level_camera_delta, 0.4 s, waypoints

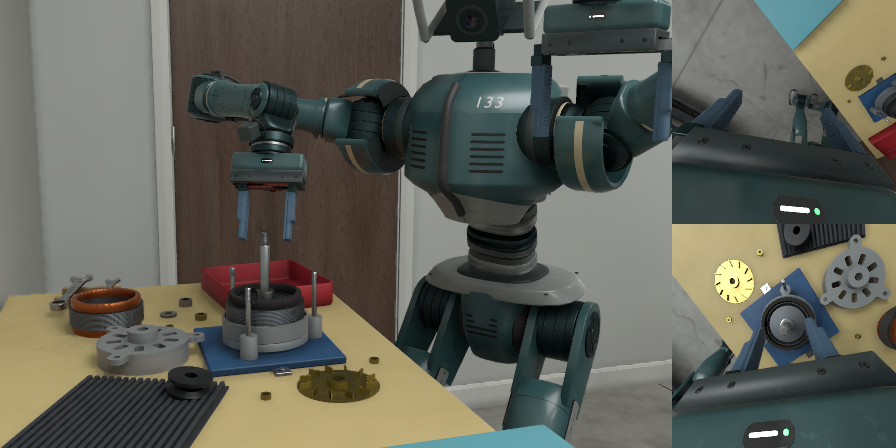R -106 199 1096, -4 93 -38, -100 -1 9, 57. L 266 25 749, 0 100 0, -78 0 62, 110. Base. Camera 381, 0 17 99, 100 -1 0

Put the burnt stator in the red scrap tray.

R500556499494500500500 L500499500 B500500500
